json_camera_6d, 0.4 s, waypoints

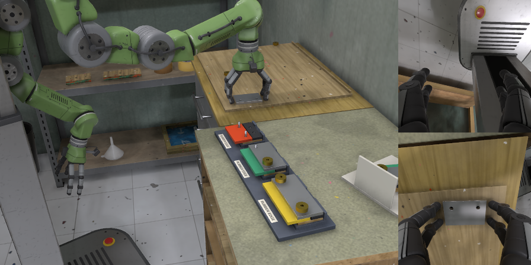R 150 -114 1321, 5 86 50, -99 10 -8, 89, tips 19 -52 147, 18 53 147, -18 53 147, -18 -52 147. L -479 178 1557, -31 91 27, 53 40 -74, 126, tips 18 74 147, 18 -74 147, -18 -74 147, -18 74 147. Base. Camera 1465, -5 -86 -50
{"right": {"position": [0.150, -0.114, 1.321], "rotation": [0.116, 0.497, -0.860, -0.992, 0.101, -0.075], "gripper": 0.089, "thumb": [0.019, -0.052, 0.147], "index": [0.018, 0.053, 0.147], "middle": [-0.018, 0.053, 0.147], "ring": [-0.018, -0.052, 0.147]}, "left": {"position": [-0.479, 0.178, 1.557], "rotation": [0.788, 0.088, 0.610, 0.532, 0.404, -0.744], "gripper": 0.126, "thumb": [0.018, 0.074, 0.147], "index": [0.018, -0.074, 0.147], "middle": [-0.018, -0.074, 0.147], "ring": [-0.018, 0.074, 0.147]}, "base": [0.000, 0.000, 0.000]}

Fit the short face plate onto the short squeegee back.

{"right": {"position": [0.150, -0.112, 1.322], "rotation": [0.114, 0.497, -0.860, -0.992, 0.100, -0.073], "gripper": 0.075, "thumb": [0.019, -0.051, 0.147], "index": [0.018, 0.045, 0.147], "middle": [-0.018, 0.045, 0.146], "ring": [-0.018, -0.037, 0.146]}, "left": {"position": [-0.478, 0.178, 1.557], "rotation": [0.788, 0.087, 0.610, 0.532, 0.404, -0.744], "gripper": 0.126, "thumb": [0.018, 0.074, 0.147], "index": [0.018, -0.074, 0.147], "middle": [-0.018, -0.074, 0.147], "ring": [-0.018, 0.074, 0.147]}, "base": [0.000, 0.000, 0.000]}
